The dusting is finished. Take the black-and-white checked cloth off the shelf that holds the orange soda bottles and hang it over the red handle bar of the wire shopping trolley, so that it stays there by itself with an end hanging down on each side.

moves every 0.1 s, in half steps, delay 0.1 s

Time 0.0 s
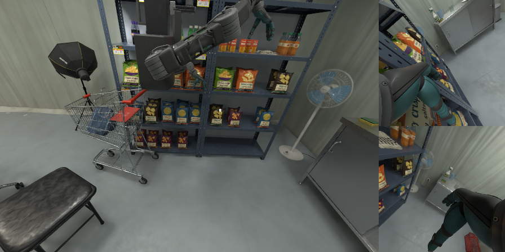C533 R604501502500600500600500499096t515488623i521606624m504606625r487607622e537494432 L532615595501600500400501500096t515512623i521394624m504394625r487393622e422590584

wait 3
R500502500e504496495 Le498492496
Re505492491 L500502500e497486495
Re508488488 L500502500e497480492
Re508488488 Le495480490
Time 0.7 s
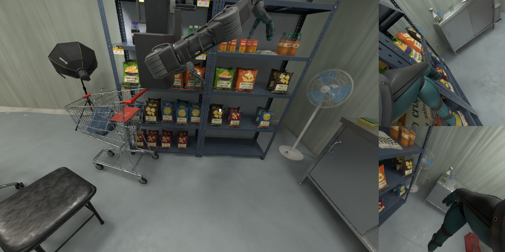C533 R604502502500600500600500499096t515488623i521606624m504606625r487607622e538493431 L532615596501600501400501500096t515512623i521394624m504394625r487393622e421589583

Re509486487 Le495476490
Re509484487 Le495472490
Re510482485 Le495468488
Re511480483 Le496466486
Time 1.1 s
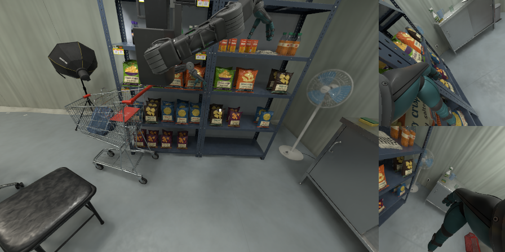C533 R604502502500600500600500499096t515488623i521606624m504606625r487607622e539490428 L532615595501600501400501500096t515512623i521394624m504394625r487393622e421584582

Re511478483 Le496464486
Re510478485 Le498462487
Re509476484 Le498460487
Re510476485 Le498460487
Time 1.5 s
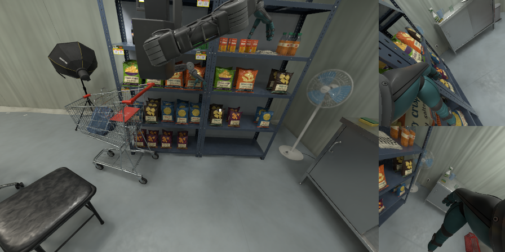C533 R604502502500600500600500499096t515488623i521606624m504606625r487607622e541486425 L532615595501600501400501500096t515512623i521394624m504394625r487393622e420577579

Re509476487 Le499460489
Re509476487 Le501462490
Re508476488 Le501462490
Re508476488 Le501462490
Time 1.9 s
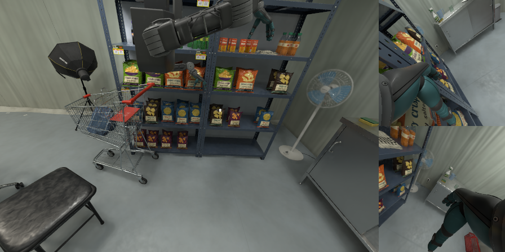C533 R604502502500600500600500499096t515488623i521606624m504606625r487607622e543481422 L532615595500600500400500500096t515512623i521394624m504394625r487393622e420569577

Re508476488 Le503462490
Re506474490 Le503462490
Re506474490 Le505462491
Re506476490 Le504462493
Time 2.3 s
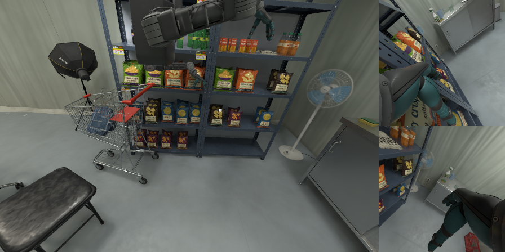C533 R604502502500600500600500499096t515488623i521606624m504606625r487607622e545476420 L532615595500600501400500500096t515512623i521394624m504394625r487393622e420561575

Re505476491 Le505462494
Re505476491 L499500502e505464494
R498498499e504476493 Le506464492
Re504478493 Le505468494
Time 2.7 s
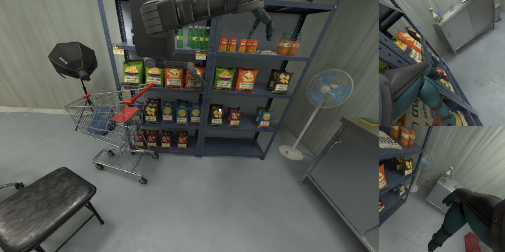C533 R604502502500600500600500499096t515488623i521606624m504606625r487607622e546471418 L532615596500600501400500500096t515512623i521394624m504394625r487393622e421554574

Re504482495 Le504474495
Re503486497 L500498500e504480495
Le503484497
hold
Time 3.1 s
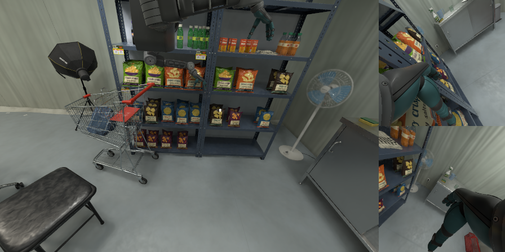C533 R604501502500600500600500499096t515488623i521606624m504606625r487607622e547467417 L532615596500600501400500500096t515512623i521394624m504394625r487393622e423548573

Re501494498 Le501490498
L500498500500498500500
hold
hold
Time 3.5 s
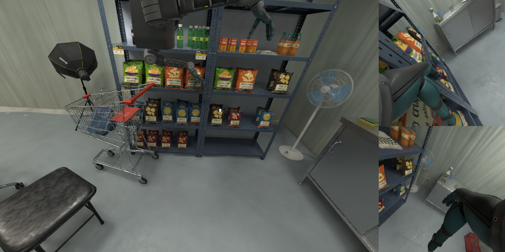C533 R604501502500600500600500499096t515488623i521606624m504606625r487607622e547466417 L532615595501600501400501500096t515512623i521394624m504394625r487393622e423546572

hold
hold
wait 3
R499502502503500503500
R497504500509502505500
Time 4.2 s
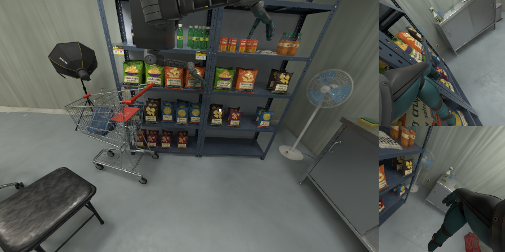C533 R604501502500600500600500499096t515488623i521606624m504606625r487607622e547466417 L532615595500600501400500500096t515512623i521394624m504394625r487393622e423547572

R496508499513502509500e499502483
R491510498518504513500e498500477
R487512500523504517500e498504472
R484510500530506520500e497510463
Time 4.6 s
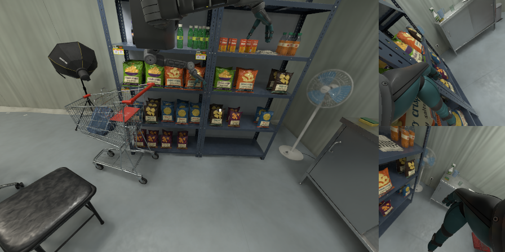C533 R602503502494599510600507497096t515488623i521606624m504606625r487607622e547466414 L532614595500600501400500500096t515512623i521394624m504394625r487393622e423547572

R483510499535508524500e495510459
R480506499539510528500e495514456
R477502499543514529500e493516452
R476496498548516533500e488516443
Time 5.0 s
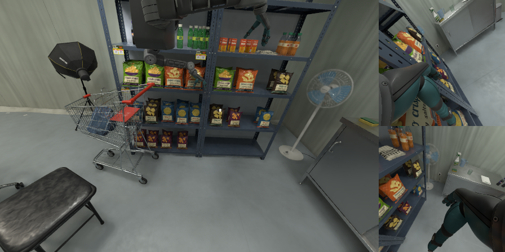C533 R598505503478591535597525495096t515488623i521606624m504606625r487607622e546469406 L532614595500600501400500500096t515512623i521394624m504394625r487393622e423547572

R475488495551520539500e485518440
R475478492557524544500e482518438
R479468487560528546500e478520434
R483458480562530550500e472524428
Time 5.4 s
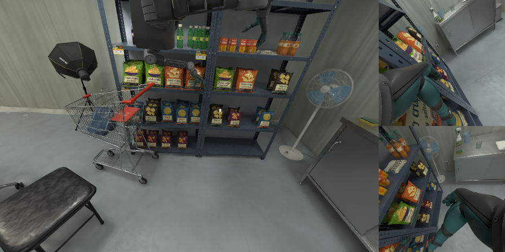C533 R592501504465564569586551496096t515488623i521606624m504606625r487607622e543472395 L532615596501600501400501500096t515512623i521394624m504394625r487393622e423547572

R489446472565534556500e467526427
R498436462567538560500e460526424
R507430448570542563500e454524424
R517428433572544567500e447522423
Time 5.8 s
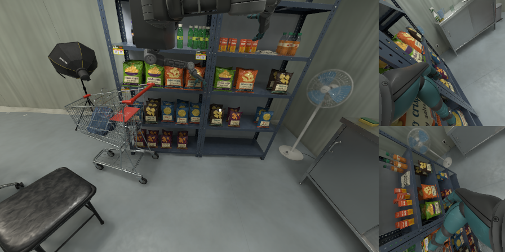C533 R591485497475504597556582511096t515488623i521606624m504606625r487607622e534478376 L532615595500600501400500500096t515512623i521394624m504394625r487393622e423547572

R529428417572546570500e443522428 L500500500
R540432400574548574500e438524428 Le499498504
R548440383574550576500e431526430
R552452365576552578500e425518433 Le500490503
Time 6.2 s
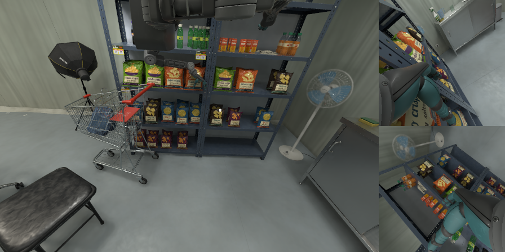C533 R599471481512458590525589538096t515488623i521606624m504606625r487607622e525481366 L532614595500600501400500500096t515512623i521394624m504394625r487393622e423547572

R554476351574554579500e421516438
R551494339576554581500e417512443
R543512329577554579500
R530534323577556579500
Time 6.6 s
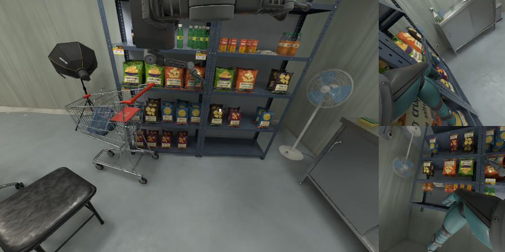C533 R611466449569443546502565576096t515488623i521606624m504606625r487607622e510484353 L532615595501600501400501500096t515512623i521394624m504394625r487393622e423546573

R515552326576556578500
R499560336574552574500
R486556351568546566500
R474542370565538556500
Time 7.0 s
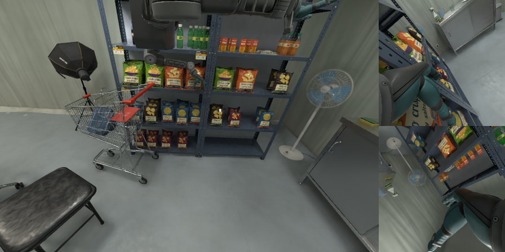C533 R614478412598480491513520597096t515488623i521606624m504606625r487607622e491485345 L532615595501600501400501500096t515512623i521394624m504394625r487393622e423546573

R470532385563534549500
R464532385564534545500
R461532361563544543500
R452538325559560545500
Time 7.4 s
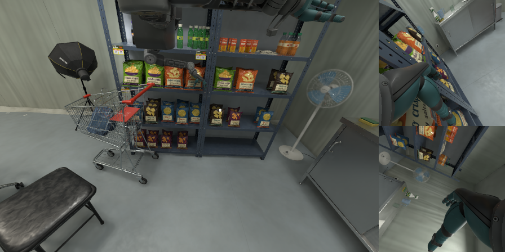C533 R607486387592522468536484592096t515488623i521606624m504606625r487607622e476483342 L532615596501600501400501500096t515512623i521394624m504394625r487393622e423546573

R438540302556570545500e423500497
R418544306553570545500e425504502
R400542330553564543500e428508507
R390542361551556539500e431506510
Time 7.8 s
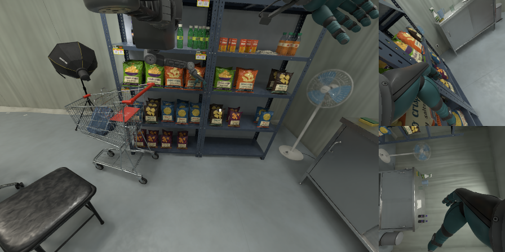C533 R589498344553568450582473550096t515488623i521606624m504606625r487607622e456483342 L532614595501600501400501500096t515512623i521394624m504394625r487393622e423546573

R388540388550552534500e438506510
R388534412549546532500e443504512
R393530435546538529500e450504512
R400524451543532524500e457508513
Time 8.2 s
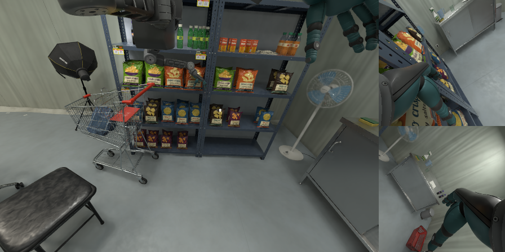C533 R568505327524590463597480516096t515488623i521606624m504606625r487607622e447484344 L532615595501600501400501500096t515512623i521394624m504394625r487393622e423546573

R408518466538528520500e463510513
R417514477535524517500
R429510484531520516500
R443508490525514514500
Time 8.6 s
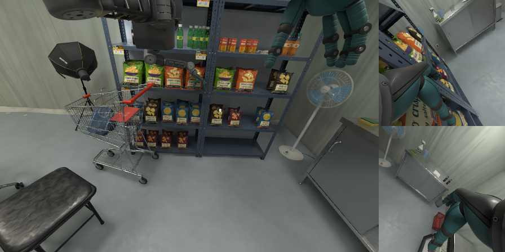C533 R549509322507599486600492494096t515488623i521606624m504606625r487607622e438486347 L532615595500600501400500500096t515512623i521394624m504394625r487393622e423546573

R454504495521510510500
R466504497515508507500
R477502499510506503500
hold
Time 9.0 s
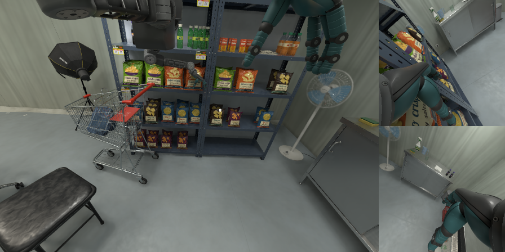C533 R540510321500600499599499487096t515488623i521606624m504606625r487607622e434486349 L532615595500600501400500500096t515512623i521394624m504394625r487393622e423546573

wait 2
R500500500
hold
L501498498
L502490489500500494500
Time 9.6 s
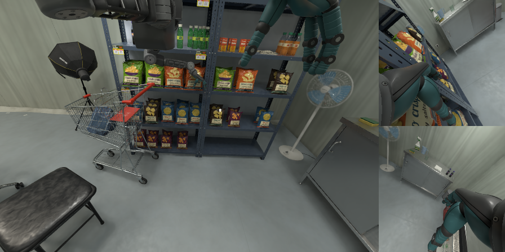C533 R539510321500600500599500486096t515488623i521606624m504606625r487607622e433486349 L532615595500600501400500500096t515512623i521394624m504394625r487393622e423546573

L504480474500500487500
L505468457501500480500
L509458447501500474500e467482471
Re504506498 L512450437499500470500e461474472
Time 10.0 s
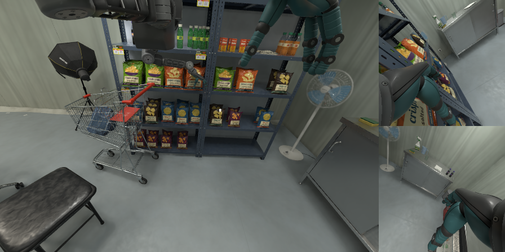C533 R539510322500600500599500486096t515488623i521606624m504606625r487607622e433486349 L533610589510599501401510500096t515512623i521394624m504394625r487393622e420546569

L513446429500500466500e462478455
L514442422500500463500e464482443
L514444420500500463500
L515444424500500463500
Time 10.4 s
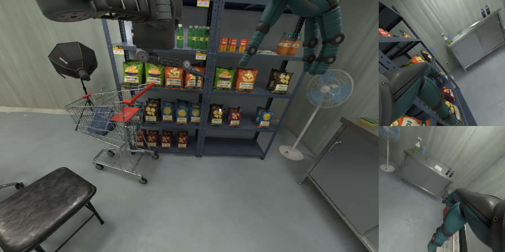C533 R539510321500600500599500486096t515488623i521606624m504606625r487607622e433487349 L537598575533594501406533500096t515512623i521394624m504394625r487393622e412541560

L516446426501500462500
L514446425500500460500
L513448427498500462500
L514450428500500463500
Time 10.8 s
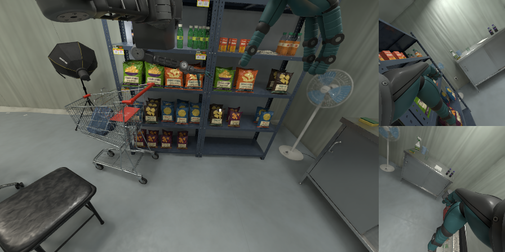C533 R539510322500600500599500486096t515488623i521606624m504606625r487607622e433487349 L540587559557582501418557500096t515512623i521394624m504394625r487393622e407537554

L516454429500502463500
L513458432500502463500
L512462439500500466500
L511466447501500472500
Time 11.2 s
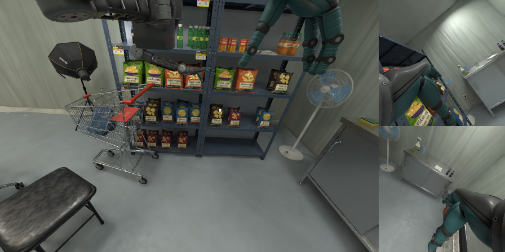C533 R539510322500600500599500486096t515488623i521606624m504606625r487607622e433487349 L543577545576565501435576500096t515512623i521394624m504394625r487393622e406535557

L511472454500500476500
L509478465500502479500e518514518
L508484472500502484500e516512521
L505492485e513508516
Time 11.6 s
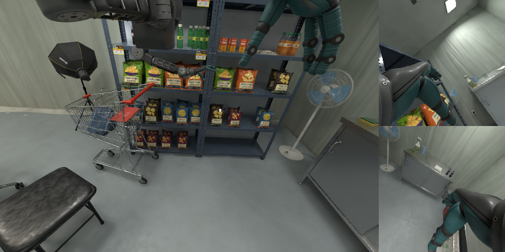C533 R539510321500600500599500486096t515488623i521606624m504606625r487607622e433487349 L545571537586551500449586500096t515512623i521394624m504394625r487393622e409538558

L502496494500500497500
L500500500
hold
hold
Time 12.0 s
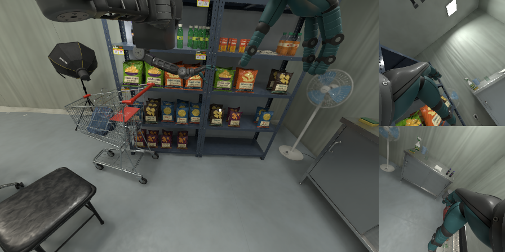C533 R539510322500600500599500486096t515488623i521606624m504606625r487607622e433487349 L546570535587550500450587500096t515512623i521394624m504394625r487393622e410539560

B500500502
B502500506
B504500513
B506500520
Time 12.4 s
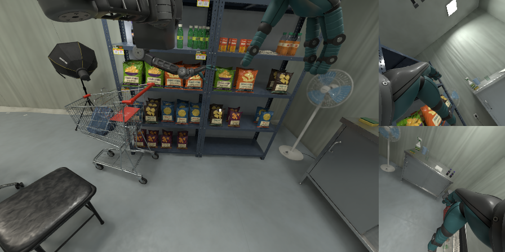C533 R541510322500600500599500487096t515488623i521606624m504606625r487607622e434487349 L546570536587550501450587500096t515512623i521394624m504394625r487393622e410539560

B508500528
B510500535
B512499543
B514499549
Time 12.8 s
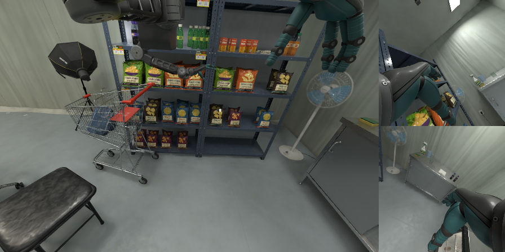C533 R558510330500600500600500495096t515488623i521606624m504606625r487607622e447487347 L545570543586550508451587496096t515512623i521394624m504394625r487393622e407539557

B517498555
B520497560
B522496566
B523495571
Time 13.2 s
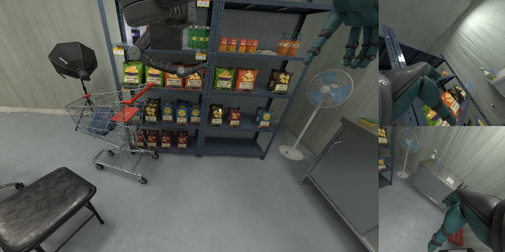C533 R588510347500600500599500511096t515488623i521606624m504606625r487607622e474487347 L541570556584550522452587488096t515512623i521394624m504394625r487393622e404539548

B525493576
B527491579
B528489583
B528487586
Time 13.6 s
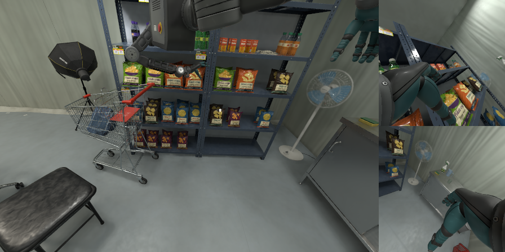C533 R626510376500600500595500532096t515488623i521606624m504606625r487607622e513487351 L535570570578550539455587478096t515512623i521394624m504394625r487393622e402539533

B529484588
B529482589
B529480591
B527478592
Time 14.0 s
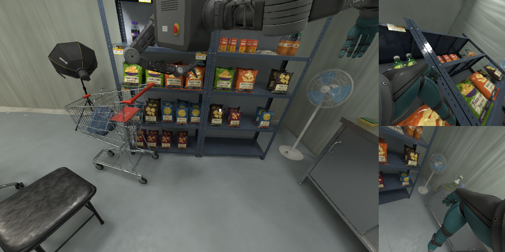C533 R661510415500600500584500554096t515488623i521606624m504606625r487607622e557487364 L526570581566550557462587468096t515512623i521394624m504394625r487393622e406539514

B525476591
B524475590
B522474589
R499500502500500500500 B519474588
